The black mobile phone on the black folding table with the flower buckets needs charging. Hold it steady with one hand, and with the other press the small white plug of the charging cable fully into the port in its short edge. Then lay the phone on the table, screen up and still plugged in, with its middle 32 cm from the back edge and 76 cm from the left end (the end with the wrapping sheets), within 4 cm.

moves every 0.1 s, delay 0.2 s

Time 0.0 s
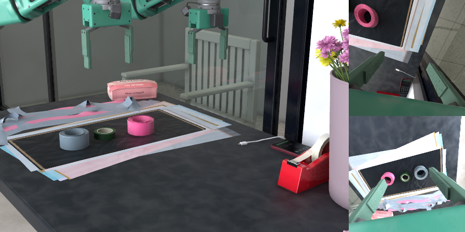C517 R461566562500600500419500441104e377538585 L526574616500600500581500559104e450543662

hold
B501499503
B505497511
B511494522
B516491533
B521488543
B526486552
B530484561
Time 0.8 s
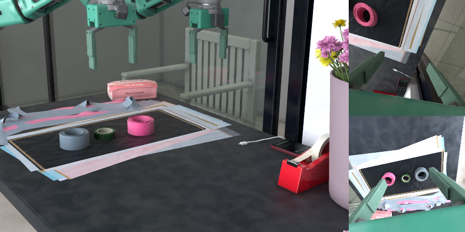C517 R465566561500600500423500436104e379538579 L527574618500600500577500564104e449543660

B534482568
B537481575
B539480579
B541480583
B542479583
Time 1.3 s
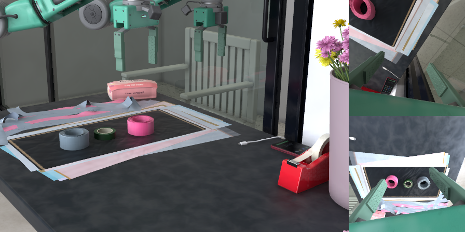C517 R481566558500600500439500421104e394538557 L529574627500600500561500579104e443543651

B542479583
B540480581
B538481578
B537481574
B533482567
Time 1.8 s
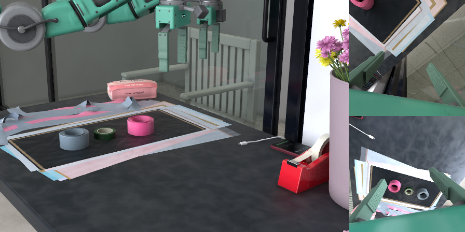C517 R503566559500600500465500406104e420538533 L528574639500600500535500594104e439543637

B530484560
B525487552
B520489541
B515492531
B510494520
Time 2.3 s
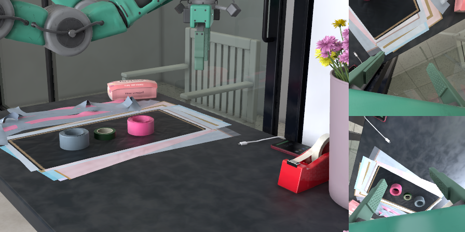C517 R520566565500600500488500401104e445538520 L525574649500600500513500599104e439543626

B504498509
hold
hold
hold
hold
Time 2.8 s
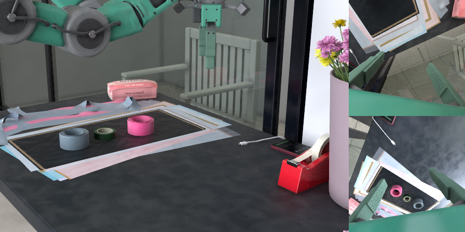C517 R524566568500600500494500400104e452538517 L524574652500600500506500600104e440543623

hold
hold
R510507502500504499485e500499500 L502504493500509501460e500505501
R521514504500508498500e503497501 L504509485500520501460e501510501
R534523506499512497500e506496503 L507516475501532502460e500511502
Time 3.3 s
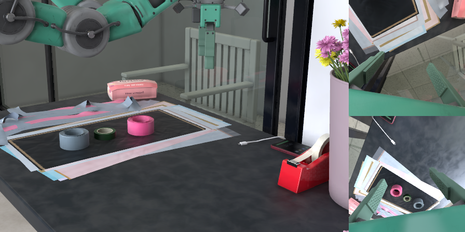C517 R524566568500600500494500400104e452538517 L524574652500600500506500600104e440543623

R541528507499515496500 L508519470501540502500
R546532508499517496500 L508521466501545503500
R548533508499518495500 L509521466501546502460
R548532508499518495500 L510521466502546502460
R547533508499518495500 L510522466502545502461
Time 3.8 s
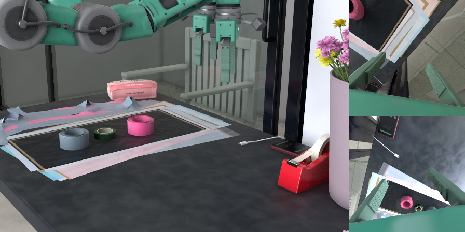C517 R539577570504600498474499403094e460537521 L527581640497600502555500583094e440547624

R547532508499517495500 L510521467502545501500
R547533508498517495500 L510521466502546501500
R545532507498517495500 L510521467502545500500
R541534507498517495500 L511521466502545500500e502502502
R534536505498516496500e518497510 L511522466502545499500e502501501
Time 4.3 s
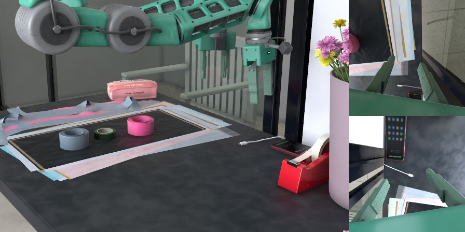C517 R562593574509599493447499415089e475538530 L531592624498600509598500520050e440549625

R525536504499514497500 L511521466502544499500
R514533502499511499500 L509518471502538499500
R507526502500508499500 L507513477501529499500
R502515501 L505507488500516499500
L501503495
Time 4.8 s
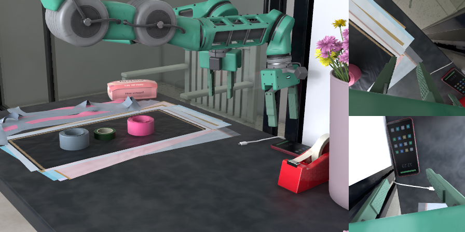C517 R576609576511599487428499431089e488535537 L536602608506599512586501449046e442550626

hold
R500500500
L500500500500500500500
R499504499500500500496
R499509497
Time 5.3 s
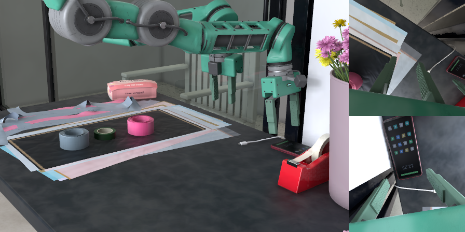C517 R577613576512598487426500433089e488536537 L538603605508599511578500438046e442551626

R499516495500501500500
R500521495
R500522496
R500518498
R500512500
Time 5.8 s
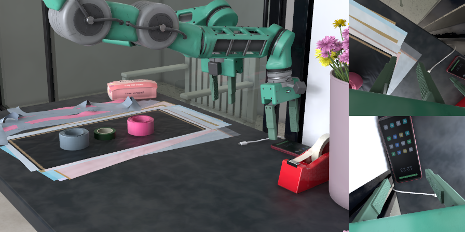C517 R576618574512598487425500434085e489537536 L538604605508599511578500437046e442551626

R500509500
hold
R501502500
hold
hold
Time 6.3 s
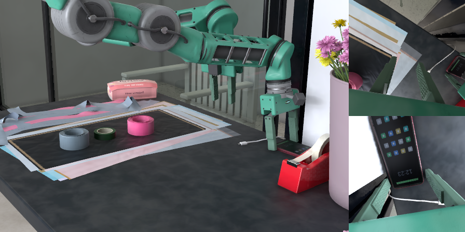C517 R576624574512598487425500434085e489539537 L538604605508599511578500437046e442551626

R500502500
R500503500
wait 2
R500503500500500500490
R500503500500500500490
R500503500500500500460
R500502500500500500490
R500501499500500500460
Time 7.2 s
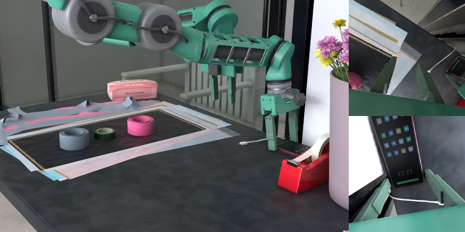C517 R577625574511599487425500434081e490538537 L538604605508599511578500437046e442551626

R500501499500500500490
R500501499500500500490
R500501500500500500490 L500500500
hold
hold
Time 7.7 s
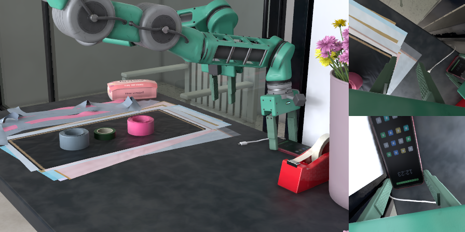C517 R577625574511599487425500434074e490538537 L538604605508599511578500438046e442551626

hold
hold
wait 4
R496499498
R491496495500498500500
R484493491500495500500
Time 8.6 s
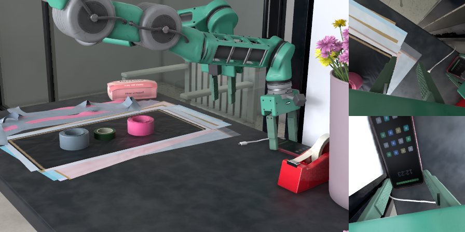C517 R577625574511599487425500434073e490538537 L538604605508599511578500438046e442551626

R480491488500490499500
R475494484500482500500
R471496481499475500500 L500500499
R470498479499471500500 L502501494500502500500
R471498478499470500500 L506502488500504500500
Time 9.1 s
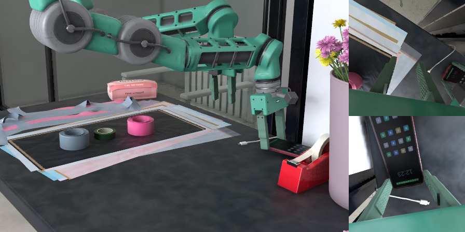C517 R567622569513599490438500422073e479545531 L538604605508599511578500438046e442551626

R471499478500469500500 L510504481500506499500
R471500478500469500500 L512505476500507499500
R470500479500469500500 L512505473500508500500
R470501479499470500500 L512505472500508500500
R471500479499470500500 L513505472500508500500
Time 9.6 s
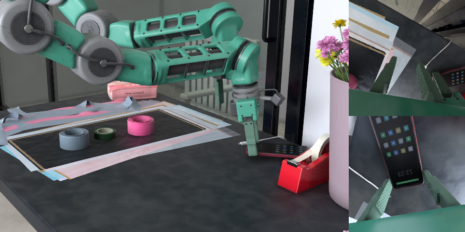C517 R553622558517598498485501401073e459553518 L541605597510599510573500431046e446552625

R470500478499470500500 L513506473500508499500
R470500478500469500500 L512507473500509500500
R470500479500470500500 L511509475500509500500
R469501479500469500500 L512511479500510500500
R471501480500471500500 L510514485500510499500
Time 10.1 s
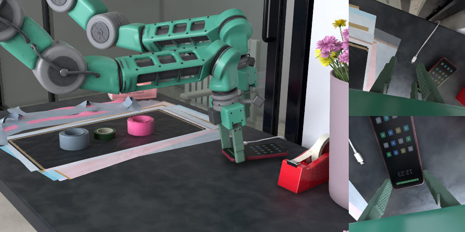C517 R538622548516598506535500406073e442555509 L547608584510599509562501422046e455553620

R476505484500477500500 L507518492500510499500
R484507489499484500500 L504520498499510500500
R491507494499491500500 L503518501499508500500
R496505497500495500500 L503513502500507500500
L502508501
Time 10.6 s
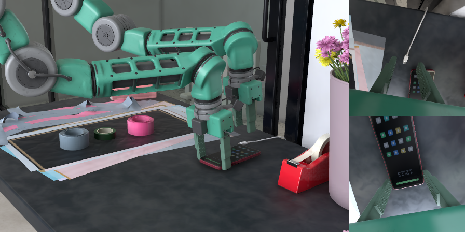C517 R526624540512599512568500427073e429555504 L550616579512599507548500412046e459554618

R499501499 L501503500
hold
hold
L500505500500500500482
L499510500
L499516500500501500500
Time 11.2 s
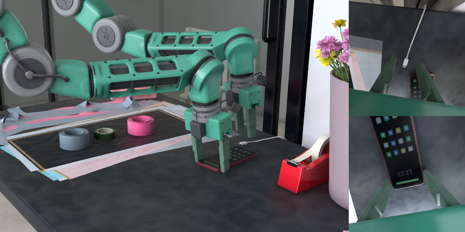C517 R526625540512599512570500429073e428555504 L551619579512599506544500410046e459555618

L499518500
L499517500
L500513500
L500508500
L500505500
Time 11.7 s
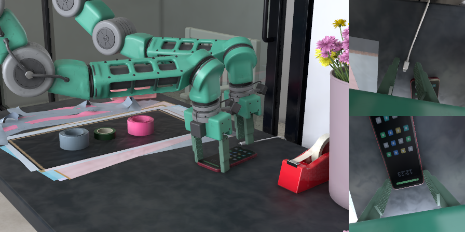C517 R526625540512599512570500429073e428555504 L551626579512599506543501410030e459557618

hold
hold
L500504500500500500490
L500504500500500500490
L500504500500500500490
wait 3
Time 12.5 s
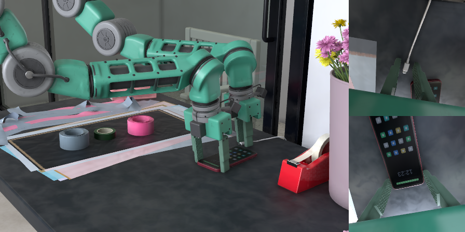C517 R525625540512599512570500429073e428555504 L551627579512599506543500410028e459557618

L499502500500500500490
L500502500500500500491
L500502500500500500491
L500502500500500500491
L500501500500500500493
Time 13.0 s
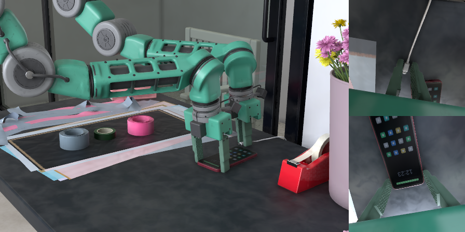C517 R526625540512599512570500429073e428555504 L551628579512599506543500410018e459557618

L500501500500500500494
L500501500500500500495
L500501500500500500495
hold
hold
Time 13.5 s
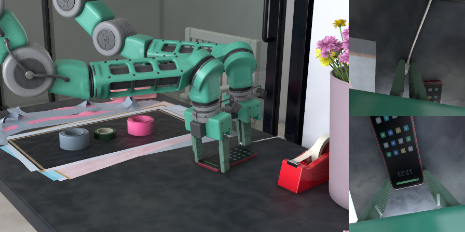C517 R526625540512599512570500429073e428555504 L551628579512599506543500410010e459557618

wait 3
L500497500
L501493499500498499500
L507490493500492499500
L513491487500485500500
L517495482500482500500
L515499481500482500500
L506505483500486500500
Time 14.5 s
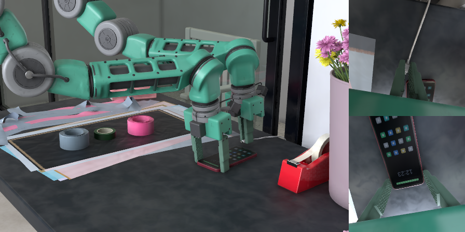C517 R525625540512599512570500429073e428555504 L553625577512599507552500414010e462556616

L499507486500490500500
L495507491500494500500
L494505494
L497502497
hold
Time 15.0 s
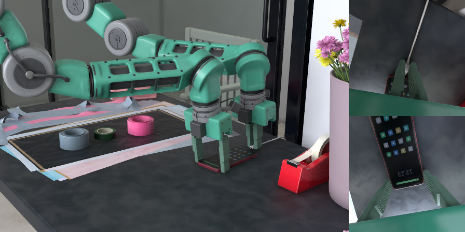C517 R526625540512599512570500429073e428555504 L556627569510599510569500428010e468556611

hold
hold
hold
hold
hold
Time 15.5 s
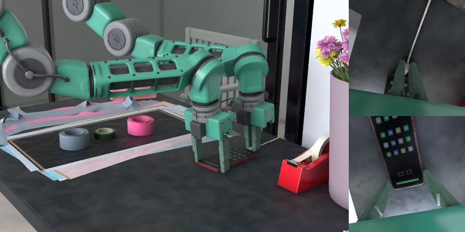C517 R526625540512599512570500429073e428555504 L555628569510599510569500428010e468556611

L500501498
L501501497
L500501496
L498500496
L496500498
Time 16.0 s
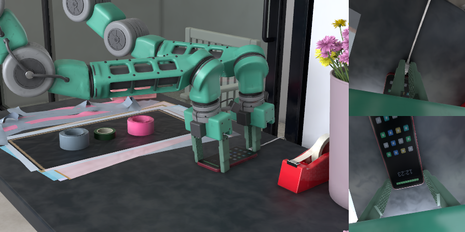C517 R525625540512599512570500429073e428555504 L555628568510599510569500428010e468556611

L496500500
L496500501
L496500501e497498502
Re500503500 L496501502e497497502
L496501502
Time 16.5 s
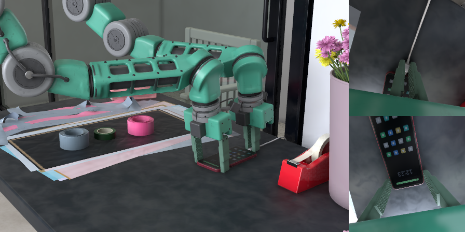C517 R525625540512599512570500429073e428555504 L554628567510599510570500428010e468556611

L496501503
L496501502
L497501500
L498501497
L497501494500500501500
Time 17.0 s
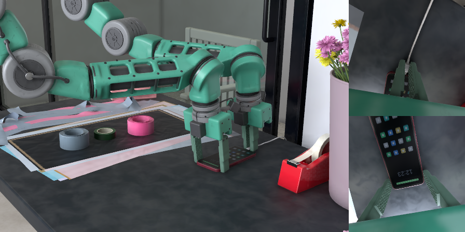C517 R525625540512599512571500430073e428556504 L554628568511599510570499428010e467556612

L496501491
L494501490
R502500502501500499500 L492501490
L490501491
L489501491
